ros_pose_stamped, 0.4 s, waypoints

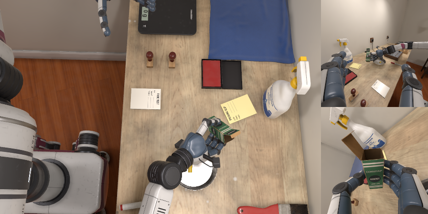R 689 161 987, 68 63 -38, 21 -66 -72, 32, tips 0 -25 145, 23 25 147, 0 25 147, -23 25 147. L 421 431 1170, 61 -79 -7, -79 -61 -2, 126, tips 0 76 145, 23 -74 147, 0 -74 147, -23 -74 147. Camera 520 -32 1885, -1 28 -96, 100 3 0
right_pose: {position: {x: 0.6893, y: 0.1607, z: 0.9868}, orientation: {x: -0.828, y: 0.062, z: -0.382, w: 0.407}}
right_gripper: {position: 0.0319}
right_thumb: {thumb_x: 0.0000, thumb_y: -0.0248, thumb_z: 0.1446}
right_index: {index_x: 0.0230, index_y: 0.0246, index_z: 0.1466}
right_middle: {middle_x: 0.0000, middle_y: 0.0248, middle_z: 0.1466}
right_ring: {ring_x: -0.0230, ring_y: 0.0249, ring_z: 0.1466}
left_pose: {position: {x: 0.4210, y: 0.4311, z: 1.1698}, orientation: {x: 0.653, y: -0.329, z: 0.614, w: 0.296}}
left_gripper: {position: 0.1261}
left_thumb: {thumb_x: 0.0000, thumb_y: 0.0758, thumb_z: 0.1449}
left_index: {index_x: 0.0230, index_y: -0.0741, index_z: 0.1465}
left_middle: {middle_x: 0.0000, middle_y: -0.0741, middle_z: 0.1465}
left_ring: {ring_x: -0.0230, ring_y: -0.0741, ring_z: 0.1465}

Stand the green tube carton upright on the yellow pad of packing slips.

right_pose: {position: {x: 0.7434, y: 0.2147, z: 0.9838}, orientation: {x: -0.811, y: -0.116, z: -0.474, w: 0.322}}
right_gripper: {position: 0.0169}
right_thumb: {thumb_x: 0.0000, thumb_y: -0.0178, thumb_z: 0.1436}
right_index: {index_x: 0.0230, index_y: 0.0208, index_z: 0.1458}
right_middle: {middle_x: 0.0000, middle_y: 0.0209, middle_z: 0.1459}
right_ring: {ring_x: -0.0230, ring_y: 0.0201, ring_z: 0.1456}
